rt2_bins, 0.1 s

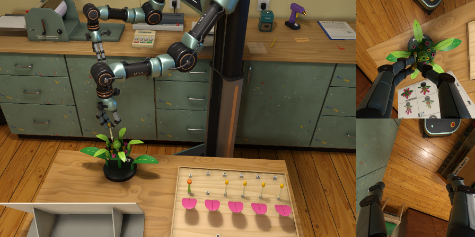R 481 -331 243, 0 0 -100, 0 100 0, 126, tips 0 -75 146, 12 74 147, -12 74 147. L 598 251 243, 0 -2 -100, -58 82 -1, 2, tips 0 10 145, 12 -9 147, -12 -9 146. Base. Camera 822 1311 1111, -35 -70 -62, -90 44 0

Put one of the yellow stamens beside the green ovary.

0 128 128 128 128 128 128 0 128 128 128 128 128 128 128 128 128 128 128 125 129 128 128 255 128 128 128 128 128 128 128 128 128 128 128 128
